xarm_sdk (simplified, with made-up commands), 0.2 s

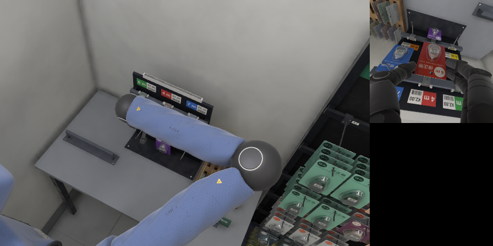R 726 -119 374, 55 1 -84, -15 99 -8, 70, tips 0 -47 177, 15 44 178, -15 47 178. Base. Camera 31 -493 1533, 53 20 -82, 45 -89 8
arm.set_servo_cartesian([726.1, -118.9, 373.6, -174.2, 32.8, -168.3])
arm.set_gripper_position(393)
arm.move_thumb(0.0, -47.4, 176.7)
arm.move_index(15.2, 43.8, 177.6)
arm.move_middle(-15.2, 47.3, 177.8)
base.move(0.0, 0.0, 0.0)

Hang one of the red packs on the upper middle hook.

arm.set_servo_cartesian([737.2, -119.1, 369.5, -174.3, 33.0, -168.3])
arm.set_gripper_position(310)
arm.move_thumb(0.0, -44.3, 176.5)
arm.move_index(15.2, 43.5, 177.6)
arm.move_middle(-15.2, 43.0, 177.6)
